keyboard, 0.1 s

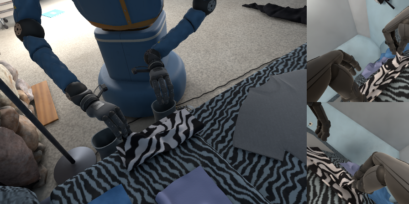R -147 473 357, 49 77 -41, 59 -64 -50, 0, tips 16 38 124, 24 51 125, 6 52 125, -13 47 121. L -25 460 469, 16 67 -72, -14 74 66, 68, tips 13 9 123, 26 -77 124, 6 -75 125, -15 -76 121. Camera 826, -8 70 71, 99 12 0

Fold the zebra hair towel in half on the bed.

R> a2 r4 s6 q1 L> x1
